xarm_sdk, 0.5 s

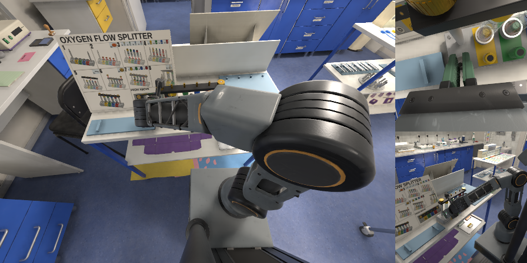R 362 304 68, 65 2 -76, 4 -100 1, 9. Base. Camera 8 166 495, 52 -1 -86, -1 -100 0
arm.set_servo_cartesian([361.6, 303.8, 67.9, 179.5, -40.2, 2.7])
arm.set_gripper_position(82)
base.move(0.0, 0.0, 0.0)

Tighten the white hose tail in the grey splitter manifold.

arm.set_servo_cartesian([363.1, 307.7, 67.0, 180.5, -40.4, -54.3])
arm.set_gripper_position(0)
